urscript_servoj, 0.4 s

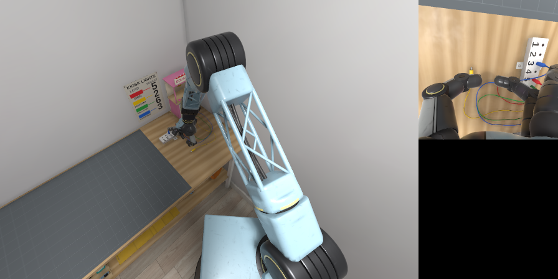R joints -32 53 -3 96 24 29 -38, 663 396 87, -2 18 -98, 68 72 11, 22, tips 0 -24 158, 30 122 159, 0 21 160, -30 124 157. Torso joints 625. Camera 14 209 968, 60 4 -80, 7 -100 0
servoj([-0.5544, 0.9242, -0.0501, 1.6727, 0.4262, 0.5120, -0.6619])
rq_move(218)
set_thumb([0.000, -0.024, 0.158])
set_index([0.030, 0.122, 0.159])
set_middle([0.000, 0.021, 0.160])
set_ring([-0.030, 0.124, 0.157])
set_torso([0.625])

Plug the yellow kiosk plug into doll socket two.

servoj([-0.2779, 1.0446, 0.1043, 1.6396, 0.6596, 0.6596, -1.0446])
set_index([0.030, 0.125, 0.156])
set_middle([0.000, 0.022, 0.160])
set_ring([-0.030, 0.124, 0.158])
